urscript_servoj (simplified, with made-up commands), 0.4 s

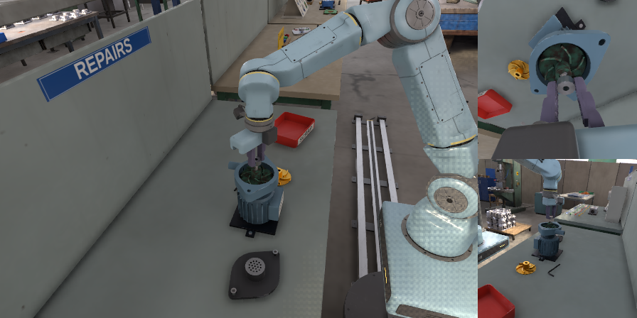R joints 34 30 59 99 -49 79 -141, 533 60 205, 1 2 -100, 49 87 2, 23. Torso joints 414. Camera 388 629 648, 26 -75 -61, -96 -29 -6
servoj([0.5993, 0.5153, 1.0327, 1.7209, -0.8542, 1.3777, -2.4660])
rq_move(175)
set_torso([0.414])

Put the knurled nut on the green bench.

servoj([0.6018, 0.5007, 1.0364, 1.6946, -0.8498, 1.4183, -2.4923])
rq_move(196)
